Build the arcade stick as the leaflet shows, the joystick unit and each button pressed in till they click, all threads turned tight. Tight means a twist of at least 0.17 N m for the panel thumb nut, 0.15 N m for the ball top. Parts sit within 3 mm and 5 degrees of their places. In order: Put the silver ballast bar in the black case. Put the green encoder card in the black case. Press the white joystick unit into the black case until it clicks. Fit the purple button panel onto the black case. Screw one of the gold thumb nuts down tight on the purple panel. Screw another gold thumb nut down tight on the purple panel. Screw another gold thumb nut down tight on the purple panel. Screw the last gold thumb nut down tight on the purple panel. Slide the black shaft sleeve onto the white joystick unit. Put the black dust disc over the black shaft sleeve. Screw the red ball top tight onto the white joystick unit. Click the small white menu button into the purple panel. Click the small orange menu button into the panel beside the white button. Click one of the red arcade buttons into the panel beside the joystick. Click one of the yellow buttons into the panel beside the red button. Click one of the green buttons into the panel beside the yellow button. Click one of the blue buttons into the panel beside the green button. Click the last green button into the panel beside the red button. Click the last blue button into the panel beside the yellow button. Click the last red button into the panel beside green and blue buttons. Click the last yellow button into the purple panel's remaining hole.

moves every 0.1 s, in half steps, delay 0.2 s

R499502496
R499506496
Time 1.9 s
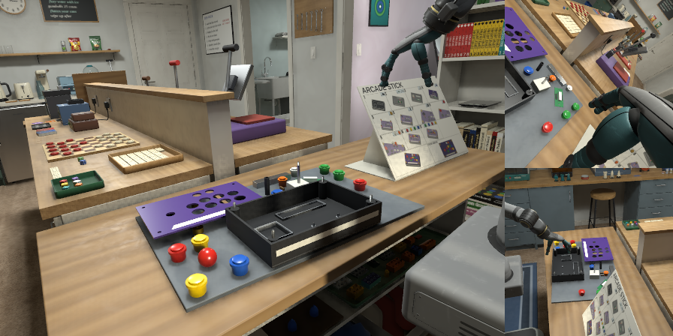C518 R583517431500600500438500578081t513490603i518589604m503590605e604466334

R499518494e499518504
R499538496e499536506
R499556496e499552506
R500568498e499556508
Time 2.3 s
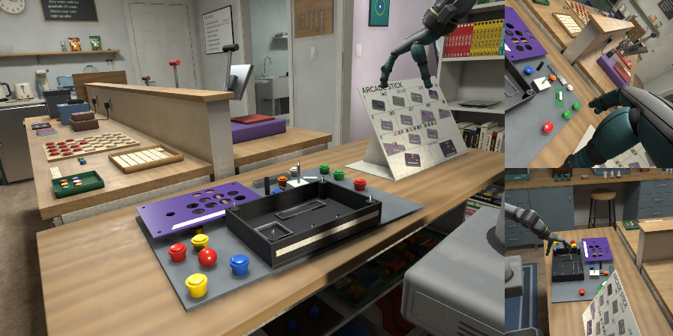C518 R583520431500600500438500578081t513490603i518589604m503590605e604468334

R500568498e499556506
R500564498e499556506
R499558496e499556504
R499546496e498556502
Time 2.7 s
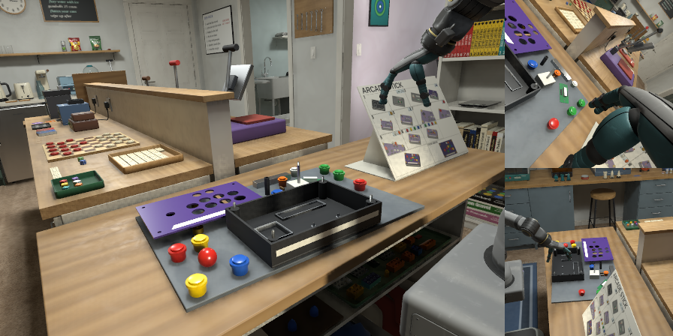C518 R583530431500600500438500578081t513490603i518589604m503590605e604477334

hold
hold
hold
hold
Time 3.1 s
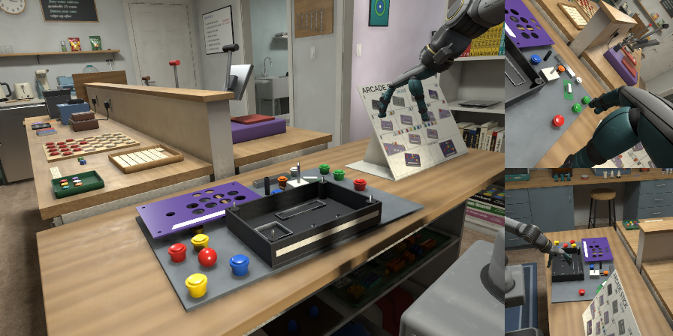C518 R583535431500600500438500578081t513490603i518589604m503590605e604484334

hold
Rm500499500
Ri498500500m500484499
Ri496500500m500463488
Ri496500500m501452468
Ri497500500m502463463
Rm501483472
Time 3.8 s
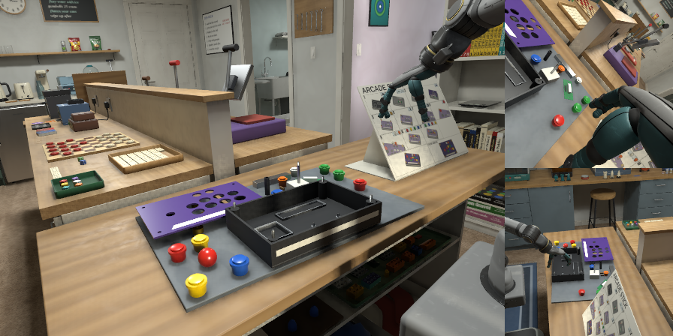C518 R583535431500600500438500578079t513490603i516589604m503573604e604484334

hold
Rm500498494
Rm500500496
B499502494
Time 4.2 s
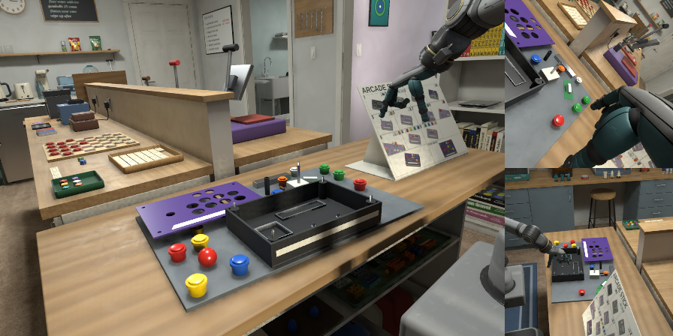C518 R583535431500600500438500578061t513489603i513589604m505537567e604484334

B497508479
B495514463
B495517454
B496516457
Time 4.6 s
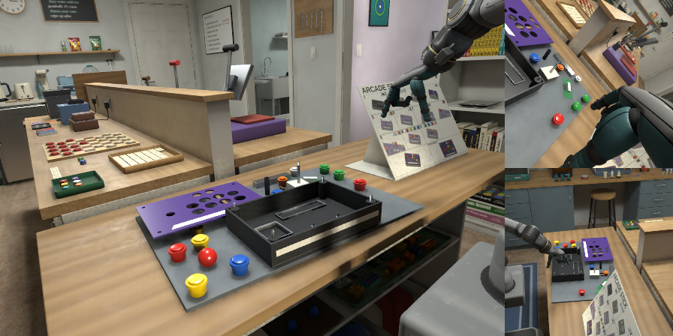C518 R586535430500600500441500581061t513489603i513589604m505537563e603484332

B498511471
hold
hold
hold
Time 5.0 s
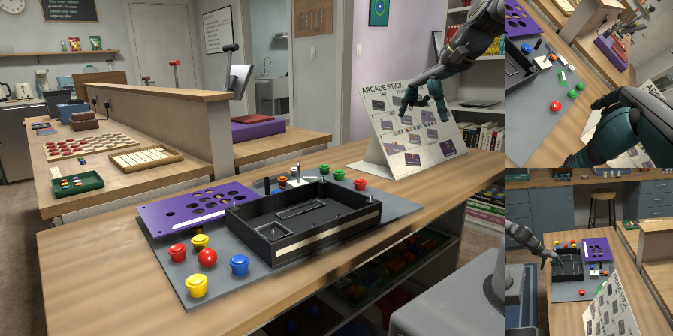C518 R592535427500600500450500586061t513489603i513589604m505537563e600484329

hold
hold
hold
hold
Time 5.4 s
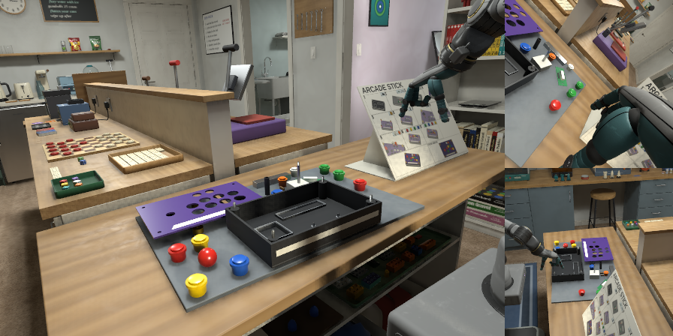C518 R592535427500600500450500586061t513489603i513589604m505537563e600484329

R476512516t500505501i500496501
R448522532500502500500t500510501i500490501
R411536554502504502500t500512501i500488501
R385544568502506502500t500513500i500487500
R368550577504506501500t500512500i500487500
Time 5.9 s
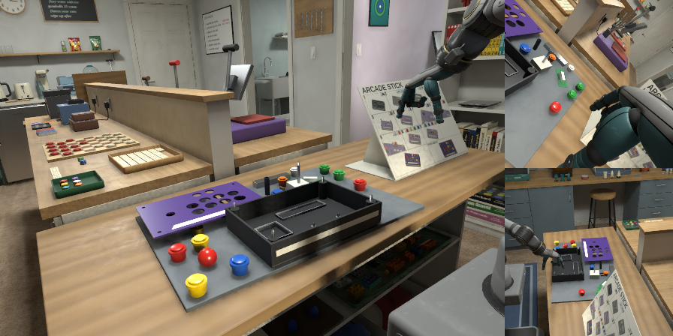C518 R588537430500600500450500587051t513496604i513582605m505537563e599483332

R361552580504506501500t500512500i500487500
R357554581505506503500t500503500i500498500
R357554581505506503500t500513499i500489499m501500498
R357554583505506503500t500501500i500498500m501500500
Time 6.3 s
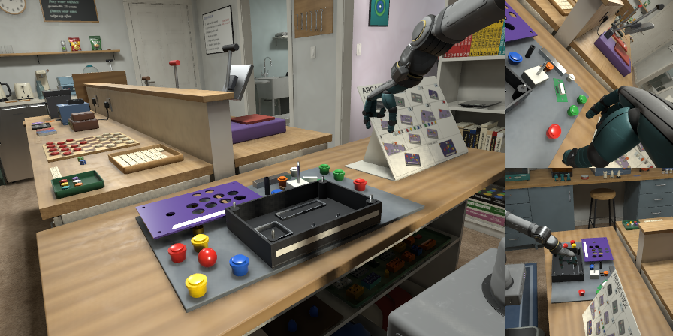C518 R568544442500600501453500588029t513510605i513566605m505537563e596483346

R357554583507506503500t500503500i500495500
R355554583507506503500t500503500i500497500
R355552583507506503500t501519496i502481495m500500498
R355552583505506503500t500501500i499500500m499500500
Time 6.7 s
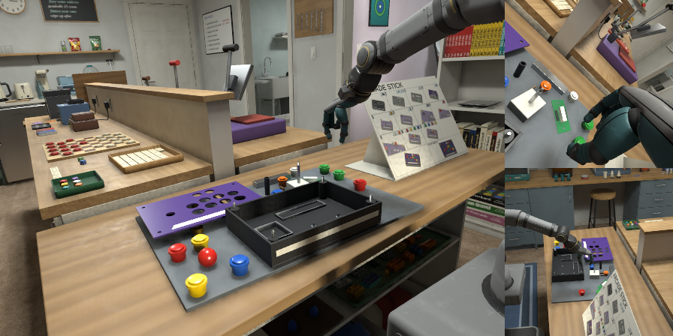C518 R545552455499600502456498590022t513514604i513562605m506537563e588487364

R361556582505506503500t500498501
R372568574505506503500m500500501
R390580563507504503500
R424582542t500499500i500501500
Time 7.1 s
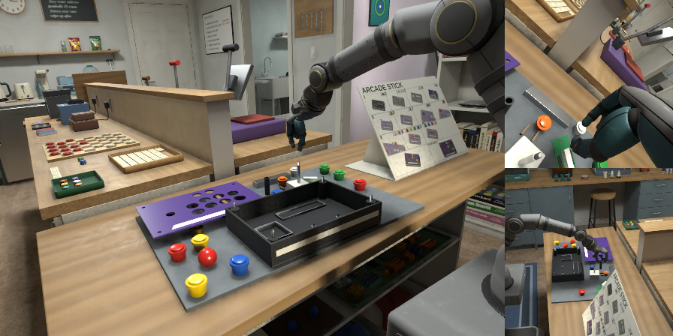C518 R522560468498600504459496591016t513519604i513559605m505537562e574500379

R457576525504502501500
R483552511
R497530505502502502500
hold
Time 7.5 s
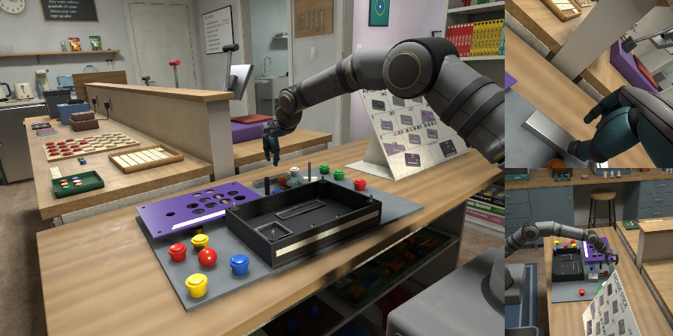C518 R510572474498600505460494592018t513518605i513561605m505537562e566511385

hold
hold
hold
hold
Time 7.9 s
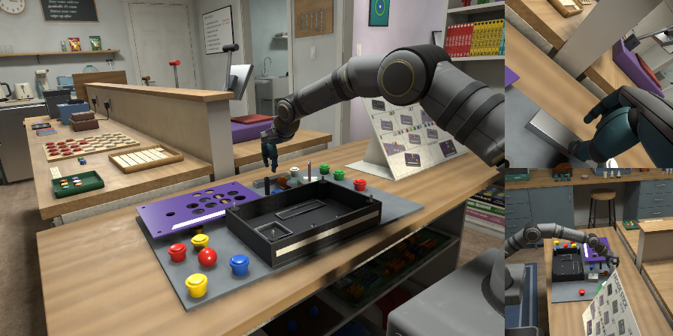C518 R510575475497600506461493592019t513518605i513561605m505537562e566512385

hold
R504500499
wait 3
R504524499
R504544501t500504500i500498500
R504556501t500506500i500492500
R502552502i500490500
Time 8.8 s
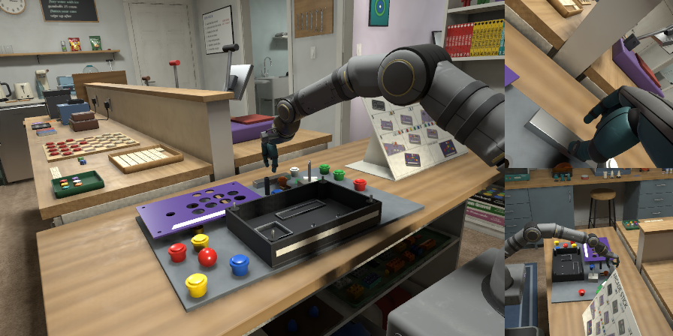C518 R510576475497600506461493592019t513518605i513561605m505537562e565512385

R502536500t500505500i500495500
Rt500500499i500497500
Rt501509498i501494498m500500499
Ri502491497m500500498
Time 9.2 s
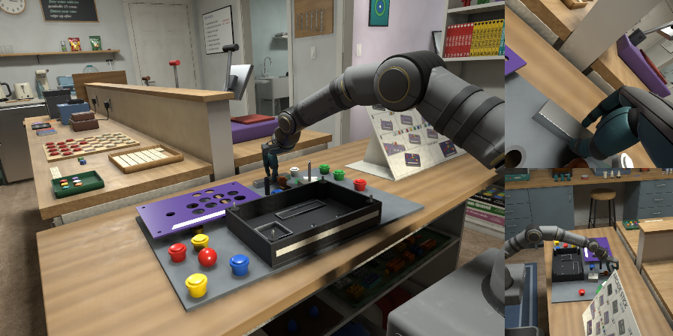C518 R510583475497600507461493592013t512521605i512556606m506537562e564515387

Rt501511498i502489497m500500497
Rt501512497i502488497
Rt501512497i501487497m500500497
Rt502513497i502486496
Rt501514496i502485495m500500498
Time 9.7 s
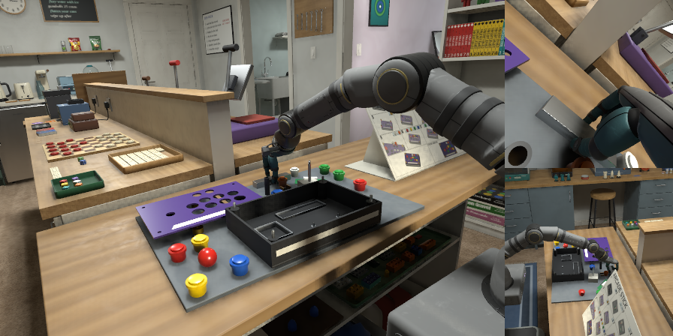C518 R510584475497600506461493592011t513522605i513555606m506537558e564515387

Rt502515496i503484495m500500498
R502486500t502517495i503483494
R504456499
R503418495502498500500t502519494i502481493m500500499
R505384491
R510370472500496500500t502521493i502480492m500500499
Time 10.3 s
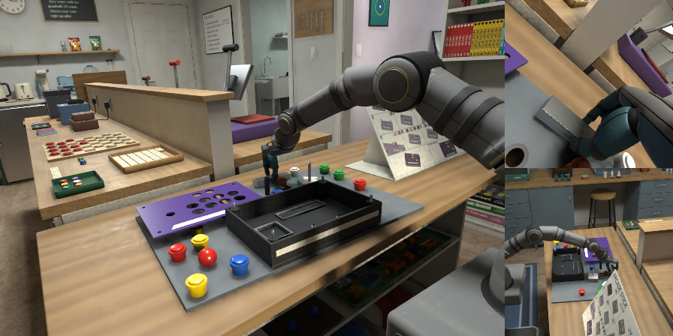C518 R510579475497600506460493592011t513522605i514555606m506537556e565513386

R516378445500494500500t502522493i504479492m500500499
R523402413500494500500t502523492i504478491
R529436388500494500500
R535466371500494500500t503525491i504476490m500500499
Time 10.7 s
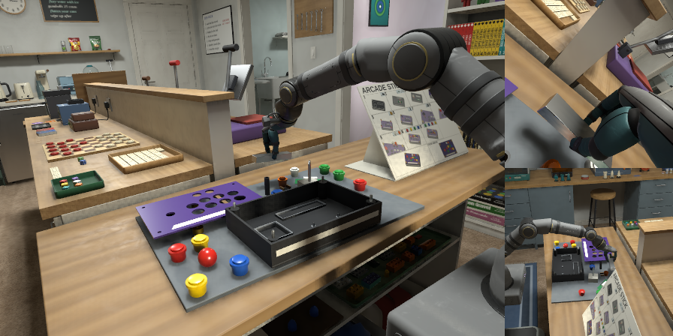C518 R512561469497600507458493590011t513523605i513554605m506537555e570502379

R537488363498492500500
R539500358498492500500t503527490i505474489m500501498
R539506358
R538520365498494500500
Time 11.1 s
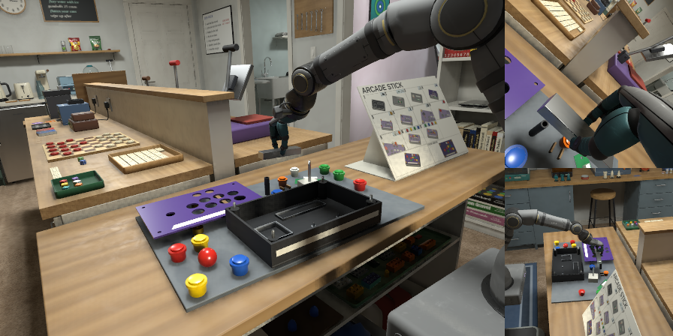C518 R517556448497600507455492589010t514523605i513554605m506537554e578490363

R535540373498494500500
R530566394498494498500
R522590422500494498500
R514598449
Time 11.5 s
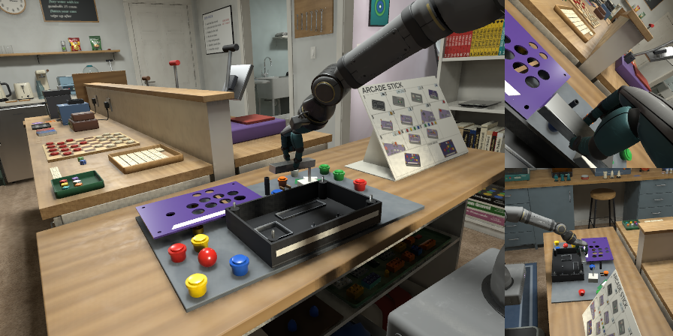C518 R522561428496600507452492587011t514523605i513554605m506538553e586484351

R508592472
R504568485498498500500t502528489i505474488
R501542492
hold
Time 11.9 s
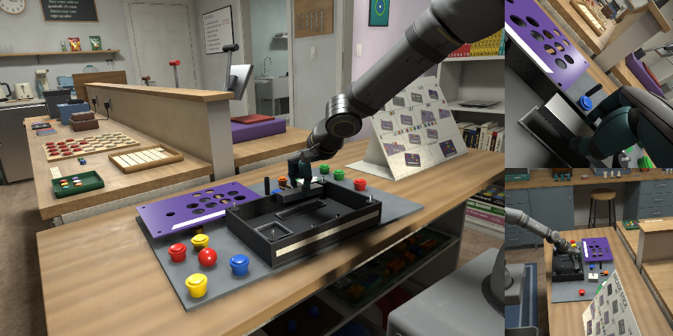C518 R524575423497600507450493586011t514523605i513554605m506538553e583485352

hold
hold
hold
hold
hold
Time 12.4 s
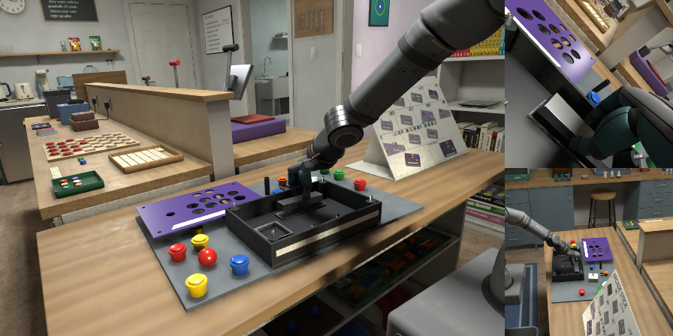C518 R524578422497600506450493586011t514523605i513554605m506538553e582485352

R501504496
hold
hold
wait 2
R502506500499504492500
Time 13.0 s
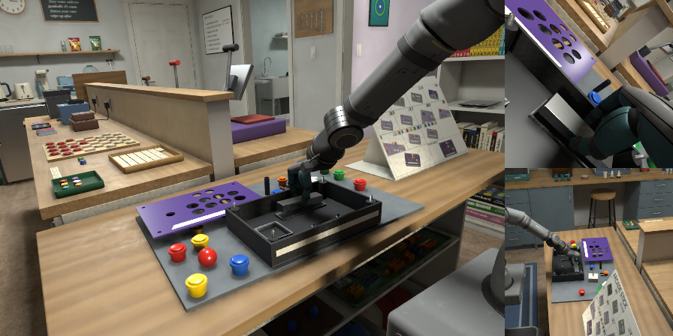C518 R523578422497600506450493586011t514523605i513554605m506538553e582485352

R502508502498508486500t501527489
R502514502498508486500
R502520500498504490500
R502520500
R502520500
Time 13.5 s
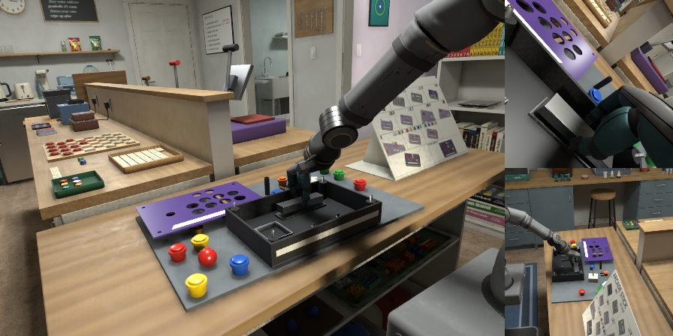C518 R524579422502600505452497588011t514523605i513554605m506538553e580486353

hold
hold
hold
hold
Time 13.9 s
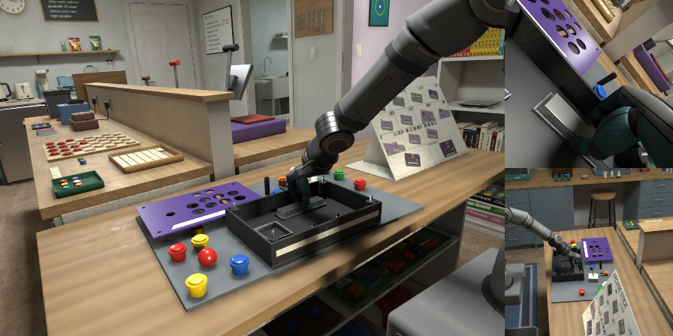C518 R524582422504600505453498588011t514523605i513554605m506538553e578487354

R502504498
R502508498t500521493i504480492
Rt500507498i501493498
R503508495t500499500i499500500
Rt500499500i498501500
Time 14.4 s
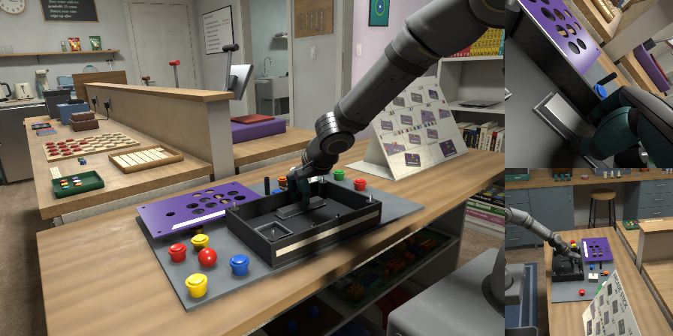C518 R524582422504600505453498588011t514523605i514554606m506538553e578487354

Rt500498500i499501500
Rt500497500i500501500
Rt500496500i500502500
Rt500496500i500502499
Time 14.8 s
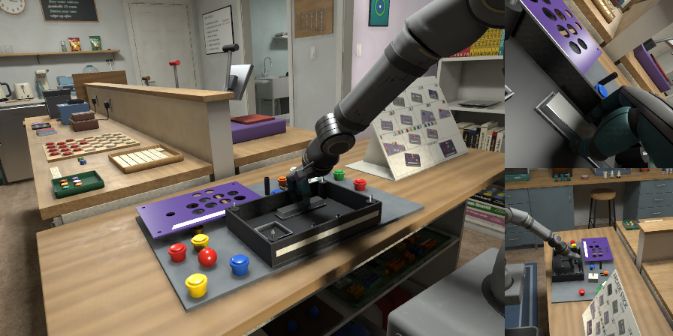C518 R524582422504600505453498588014t514521605i512557606m506538553e578487354

Rt500498500i500502499
R502488500
R502460502i500502500
R500438502
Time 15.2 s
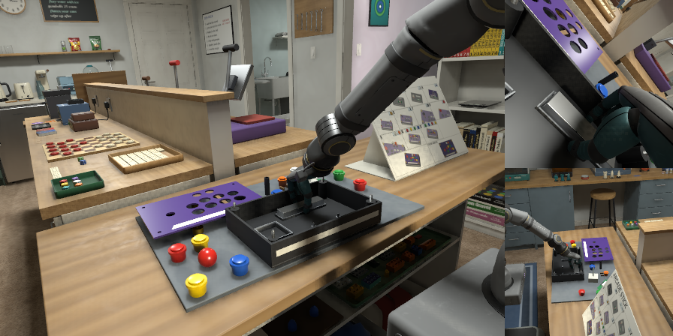C518 R524582422504600505452498588018t513517605i513558605m506538553e578487354

R500430500m500499502
R502442498t499501500i500499500m500499505
Rt499502500
R502484498m500500505
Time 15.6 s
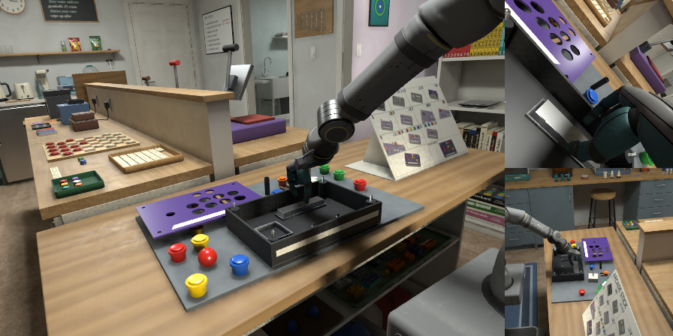C518 R524573422504600505453498588019t513517605i512560605m506537554e584485351

Rm499500505
Rm500500502
Rm500500502
Rm500500502
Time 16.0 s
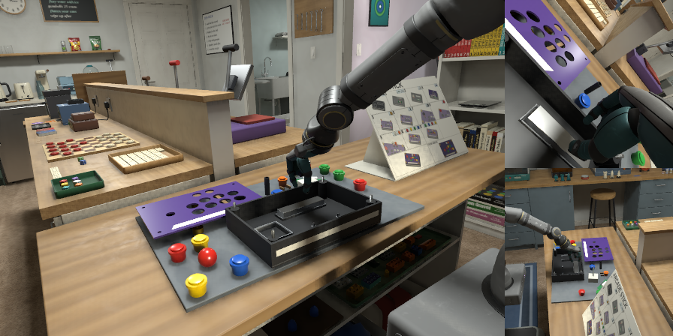C518 R524570422504600505453498588016t513519605i513559605m505537560e585484351

hold
R502502502
hold
hold
R502502502
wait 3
Ri500502500
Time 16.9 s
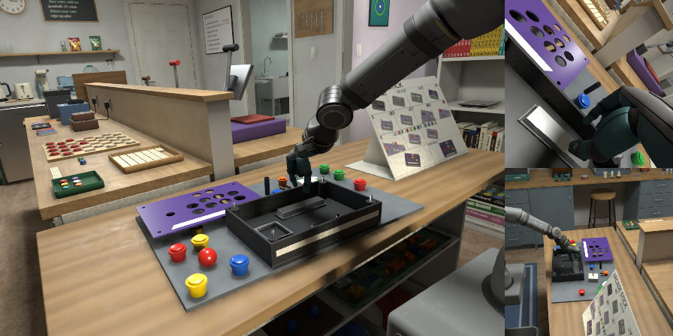C518 R524570422504600505453498588016t513519605i513559605m505537562e585484351

Rt500493501i501509502m499501510
Rt500483501i502519501m499510527
Rt500475499i505524499m499533539
Rt500476498i504520498m500551532
Rm501539516
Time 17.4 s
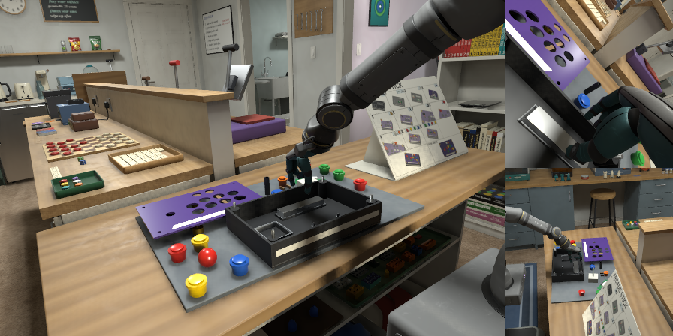C518 R524570422504600505453498588043t512505606i515576607m504545589e585484351

Ri504506499m501523503
Rm501510500
Ri502501500
hold
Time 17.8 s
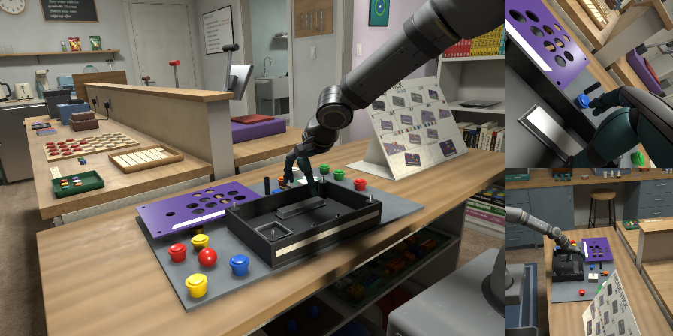C518 R524570422504600505453498588081t512490603i520589604m505586605e585484351

hold
R503476504500506500500t500510501i500494501m500495500
R506452511500512502500t500516501i500489501m500489500
R511434533498522502500t500515501i500487501m500489500
R519434556498528502500t500513500i500489500m500489500
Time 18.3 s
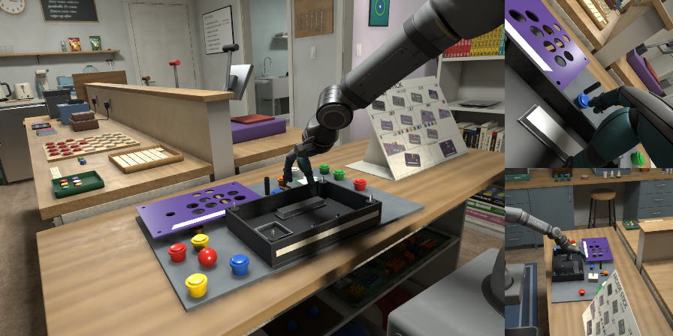C518 R524568423504600505454498589079t513494604i520586605m505587606e586484350

R525454581498532502500t500513500i500489500m500489500
R531476596498534502500t500514500i500489500m500488500
R535494606499536504500t500512500i500489500m500488500
R535502610499536504500t500504500i500489500m500488500
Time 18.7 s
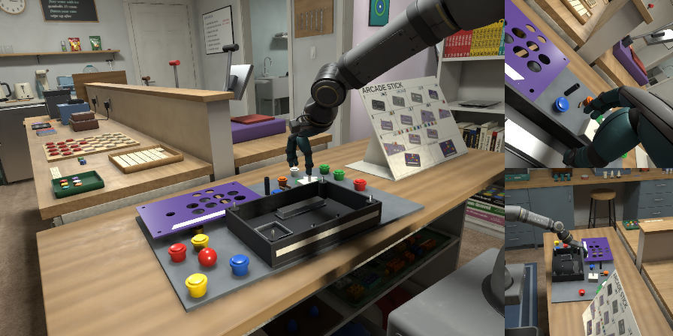C518 R526559431504600503467498594047t512511604i520571606m505572606e584485353

R535506610501536504500t500503500i500494500m500494500
R535508610500534502500t500502500i500495500m500495500
R535510608500534502500t501506499i500497499m500497499
R535514608501534504500t500501500i500499500m500498500
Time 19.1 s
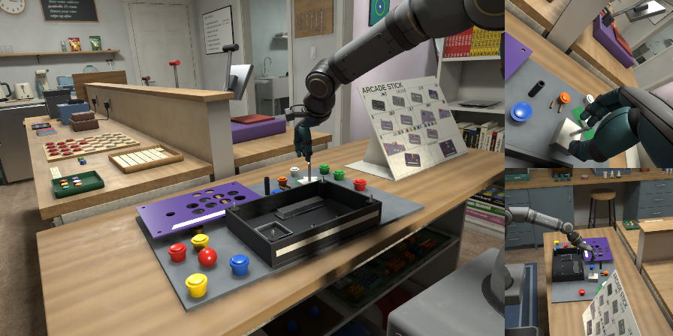C518 R531559448502600501486499599028t512519605i520559606m505560606e578489362

R532526600501532504500m500499500
R528540589501532504500
R523558569500528502500
R518570550500524502500
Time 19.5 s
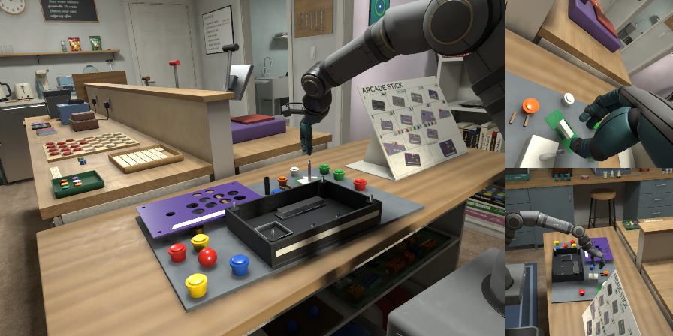C518 R536561465501600500505500600024t513521604i520558606m505558605e572496372

R511570529500516502500
R506562515502512502500
R505542505
hold
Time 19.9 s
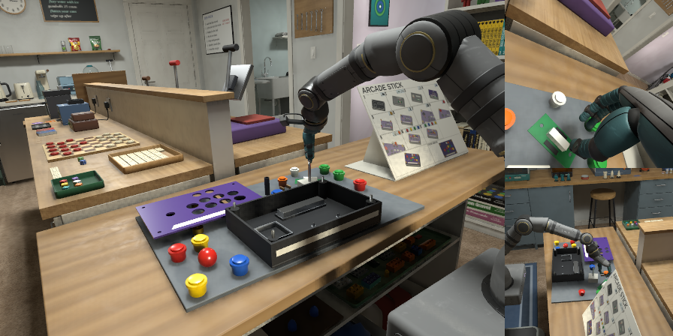C518 R538570473500600500516500599025t513521605i520558606m505558605e569502378

hold
hold
hold
R502502500
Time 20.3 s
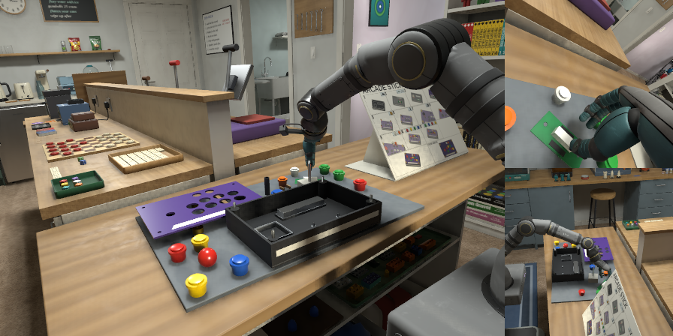C518 R539575473500600501519499598025t513521605i520558606m505558605e567504379

hold
R502514500
R502536500498500500500
R502552498t500505500i500494500m500495500
R502556500
R502544498t500505500i500494500m500494500
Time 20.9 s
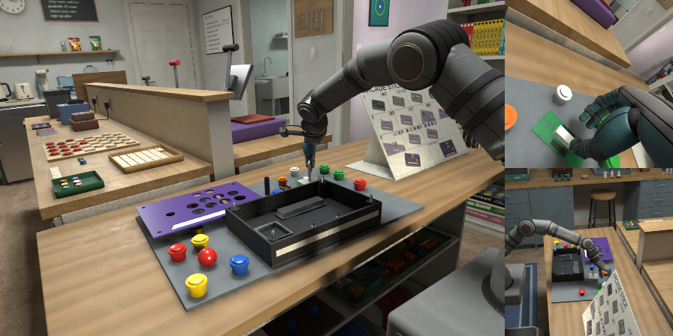C518 R539578473500600500519500598024t513521605i520558606m505558605e566506380

R502526500t500505500i500493500m500494500
Rt500504500i500494500m500494500
Rt500505500i500493500m500494500
Rt500501499i500497499m500499499
